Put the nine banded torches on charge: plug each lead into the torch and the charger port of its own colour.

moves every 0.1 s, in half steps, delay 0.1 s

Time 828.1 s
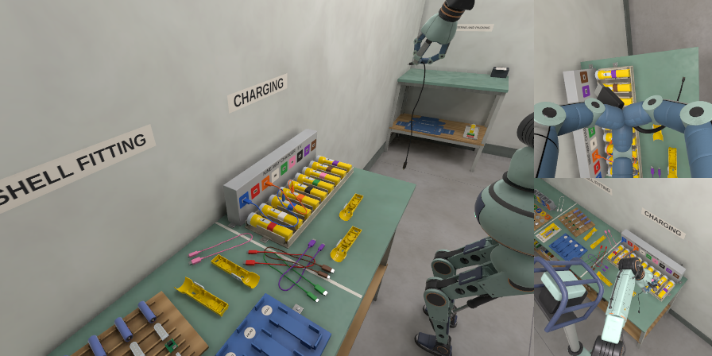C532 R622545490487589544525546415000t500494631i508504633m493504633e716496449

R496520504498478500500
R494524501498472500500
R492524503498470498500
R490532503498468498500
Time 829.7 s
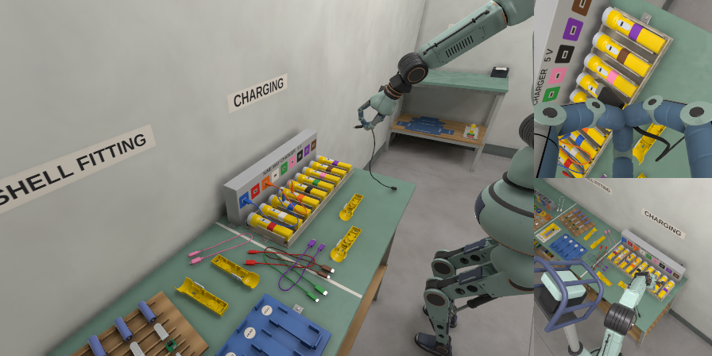C532 R587603499462587531567549445000t500494631i508504633m493504633e683500457

R416568516503500506500
R416568518505502507500
R414568518505502507500
R414570518503500506500
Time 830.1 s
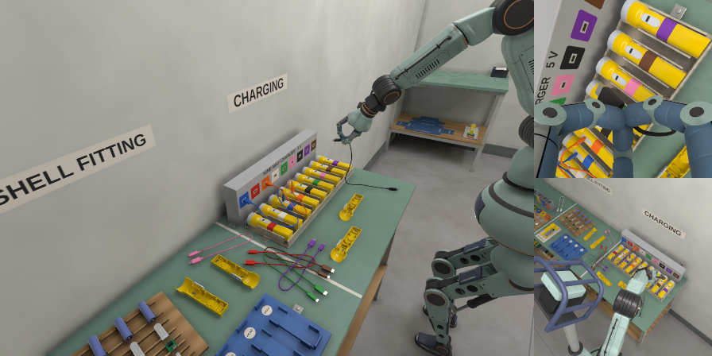C532 R569619502459585534565553446000t500494631i508504633m493504633e663510462

R424566521505500509500
R440560520507502509500
R456548518509502511500
R471534513511500515500
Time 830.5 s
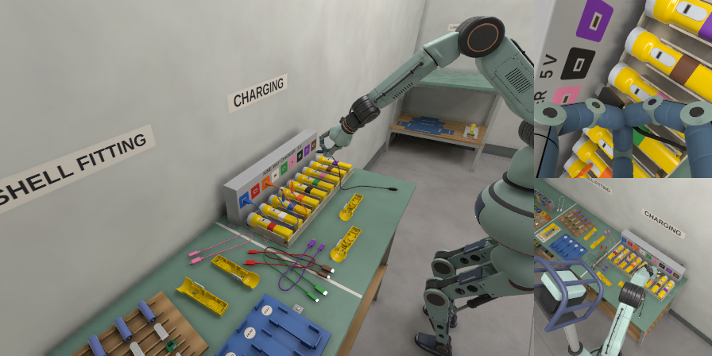C532 R553634507455581538562559448000t500494631i508504633m493504633e645526467

R481526510511500515500
R485524509511500513500t500507495i487493489m512493490
R485520511509500511500t500506496i488494491m511494492
R485518509507500509500i489494491
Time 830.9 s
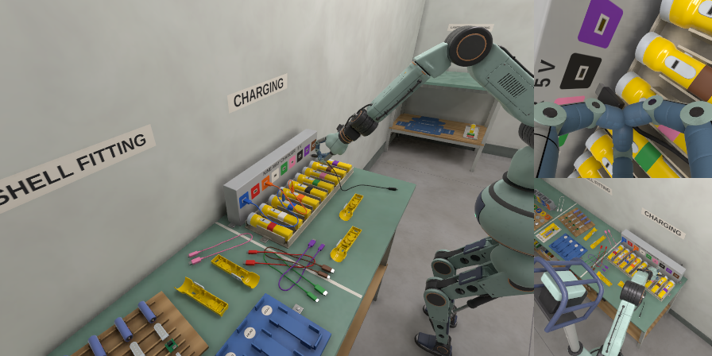C532 R550639509448574543557568453000t500494631i508504633m493504633e642530467

R487514507505500507500
R492514503504500504500
hold
hold
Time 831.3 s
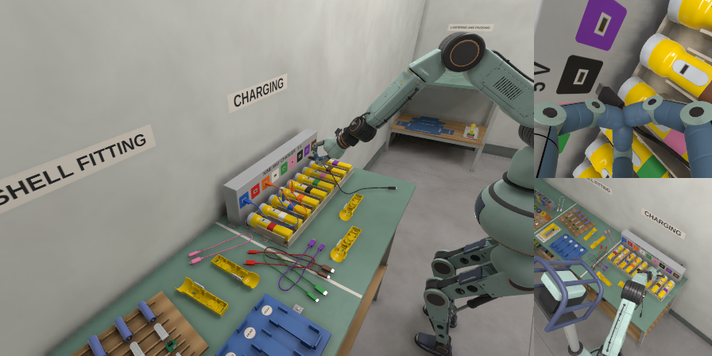C532 R547642511445570545554571455000t500494632i508504633m493504633e639534468

hold
hold
hold
hold
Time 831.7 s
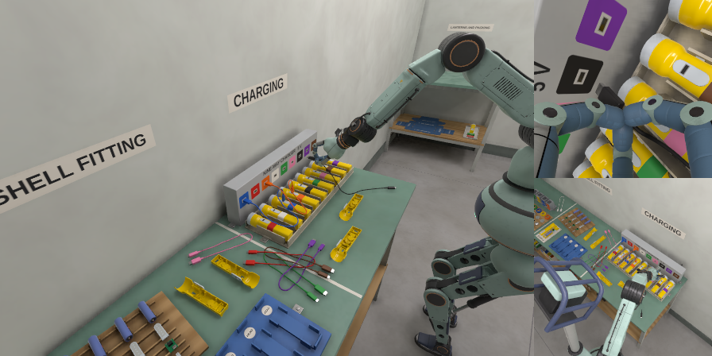C532 R547642511445570545554571455000t500494632i508504633m493504633e639534468

hold
hold
hold
R491498505500500502500
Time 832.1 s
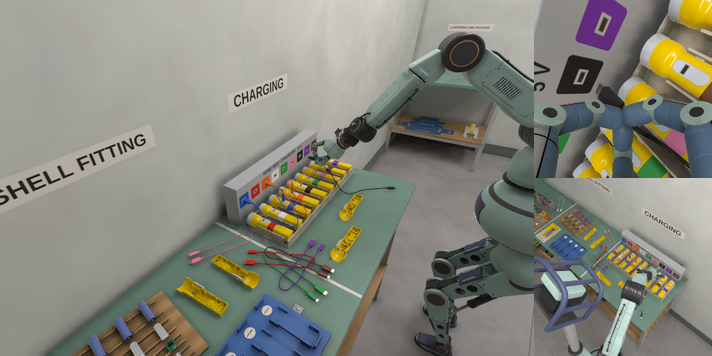C532 R547642511445570545554571455000t500494632i508504633m493504633e639534468

R485498509500498504500
R485498509
R485496509500500502500
R485496509500500504500
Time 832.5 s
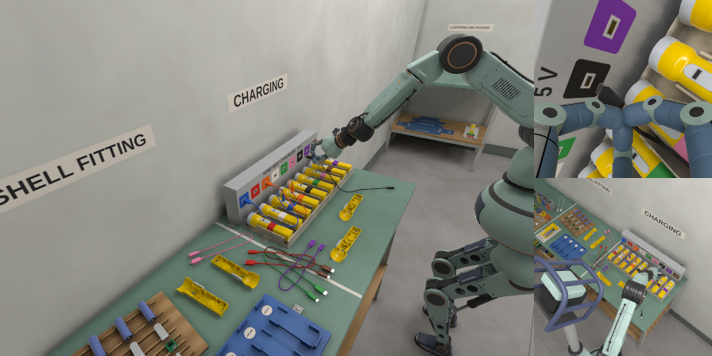C532 R544641512443569545553572455000t500494632i508504633m493504633e638535469

R485496509
R487498507
R492502503
R494504501
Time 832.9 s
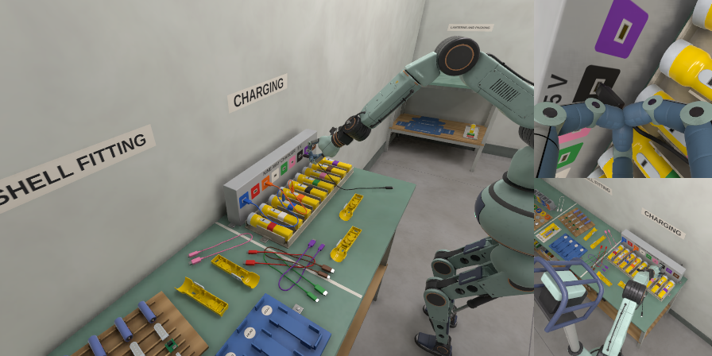C532 R542641514442568545552573455000t500494632i508504633m493504633e637536470

R492504501
R492506501
R492506501
R492502503
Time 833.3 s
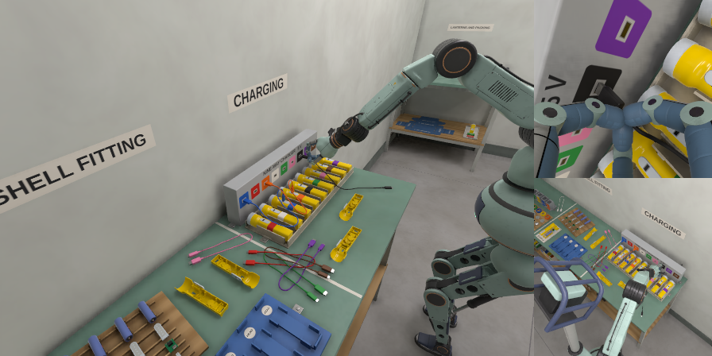C532 R540642514442568545552573455000t500494632i508504633m493504633e636538470

R491498507
R489498511t500507495i487493490m512493490
R487498511500500502500t500508495i486492489m513492490
R489500509t500508494i485492487m514492488
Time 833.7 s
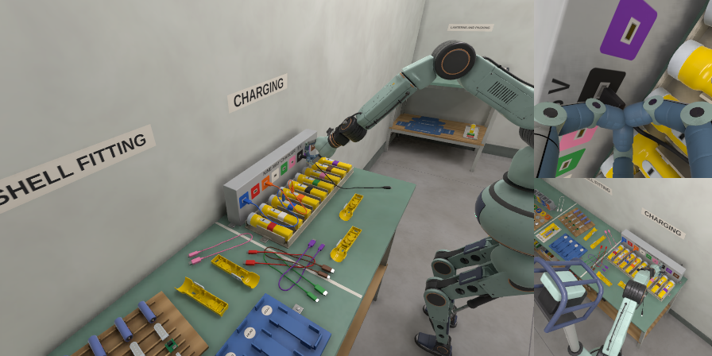C532 R539642515442568545552573455000t500494631i508504633m493505633e635539470

Rt500508494
hold
hold
hold
R493500505
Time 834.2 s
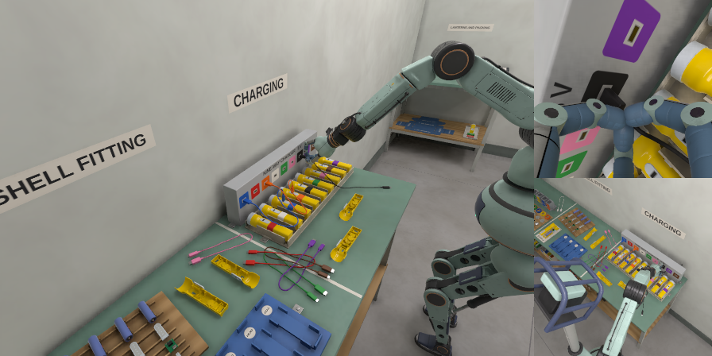C532 R538642515442568545551573455000t500495631i508505633m493505633e635540471

hold
R498500502
R502500498
R504500498
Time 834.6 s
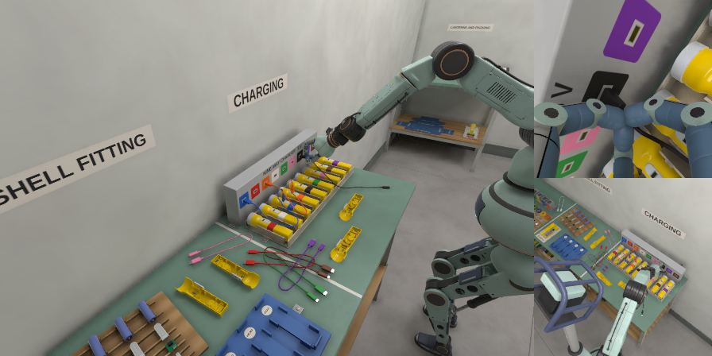C532 R538642515442568545551573455000t500495631i508505633m493505633e635540470

hold
hold
hold
hold
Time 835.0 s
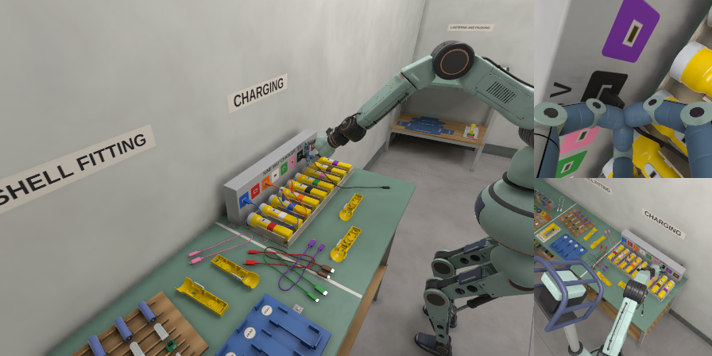C532 R538642515442568545551573455000t500494632i508504633m493504633e635539470

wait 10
Rm514492488
R500500500i485492488
Rt500503496i491495492m508495492
Rt500494499i500501497m499501497
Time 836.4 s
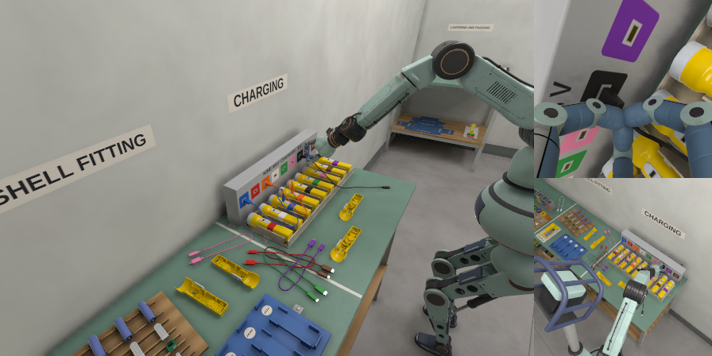C532 R538642515442568545551573455000t500494632i508504633m493504633e635539470

Rt500489501i507504499m493504499
Ri508506500m492505501
hold
Ri503502501m497502501
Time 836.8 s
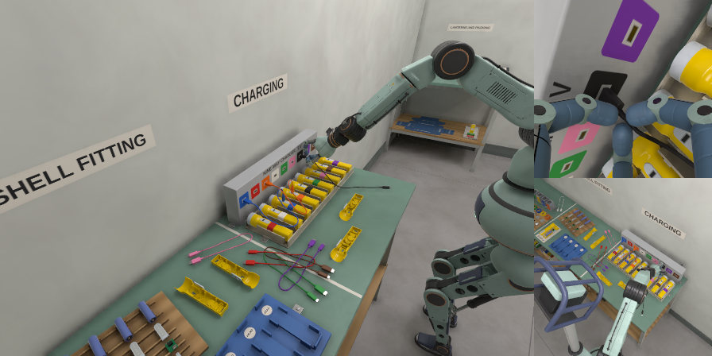C532 R538642515442568545551573455013t500485632i512507632m488507632e635539470

hold
R504496498
R517480488
R528466477498500498500
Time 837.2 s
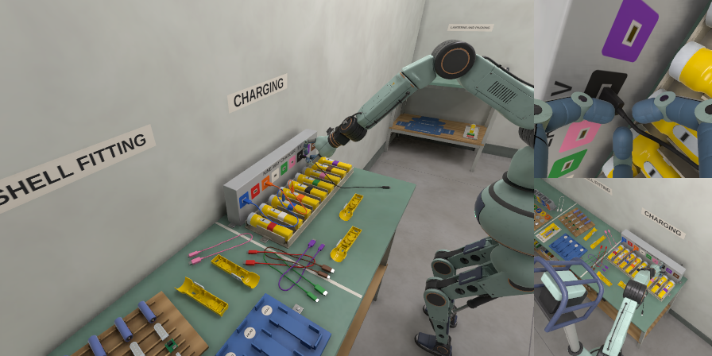C532 R539641515442568545551573455019t500483633i515509633m485509633e636539470

R535456471496504496500
R537456473495508493500
R535460475493510491500
R534466477489514489500
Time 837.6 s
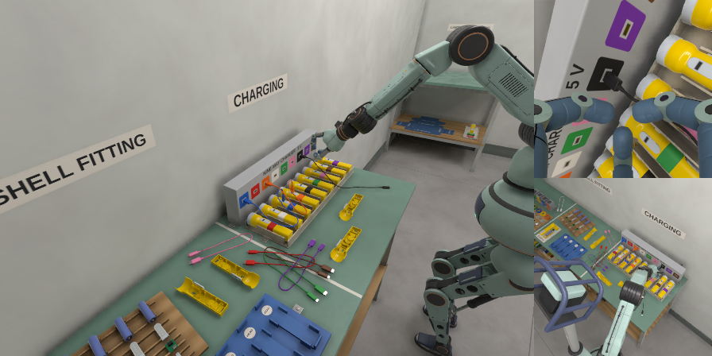C532 R547632509446571545552570451019t500483633i515509633m485509633e642529467

R544472476485516487500
R555474473483520484500
R552484479480526482500
R548498484474532479500
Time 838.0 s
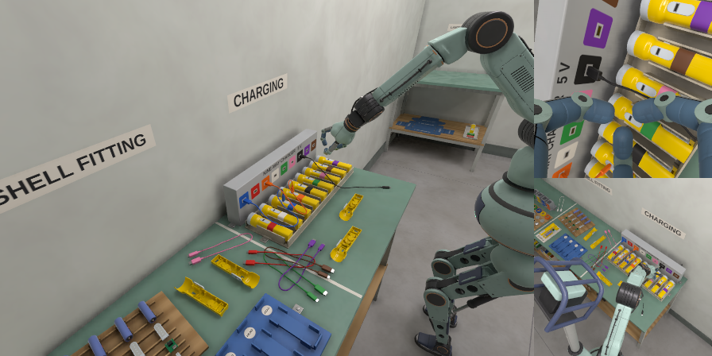C532 R558626503459581543550559437019t500483633i515509633m485509633e649521463

R547508488470542481500
R549510489467552483500
R551512491469556485500
R551514491473558489500
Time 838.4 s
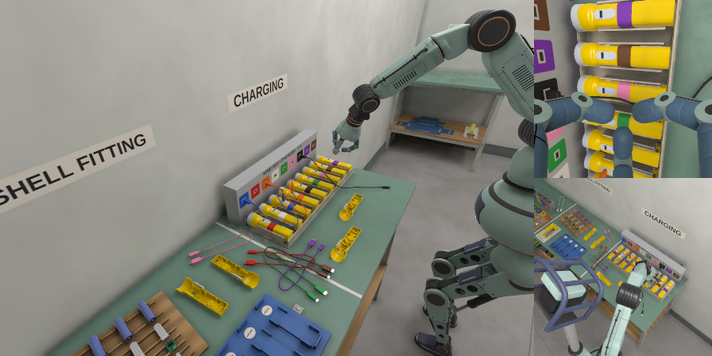C532 R571628500486594531527533409019t500483633i515509633m485509633e650521464

R549514491476560494500
R549514493480562498500
R547512492486562499500
R547512490490564499500
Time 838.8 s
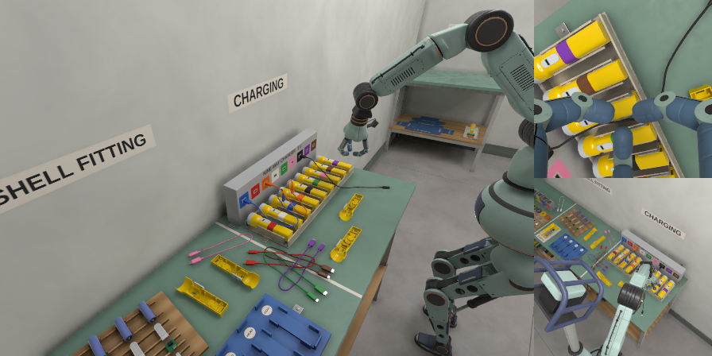C532 R581631498499598520488520403019t500483633i515509633m485509633e650520466

R547512488494564499500
R545512488496564500500
R545514488500564498500
R545516488503564494500
